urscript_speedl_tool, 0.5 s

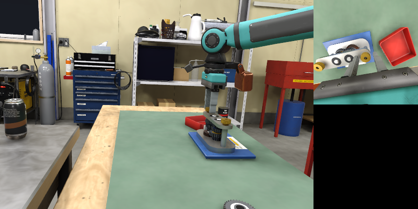R 195 175 818, 0 100 0, -12 0 99, 43. Camera 1098, 1 21 98, 100 -5 0

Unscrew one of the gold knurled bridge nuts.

speedl(in_tool([0.001, 0.000, -0.001, 0.00, 0.00, 0.00]), a=5)
rq_move(254)
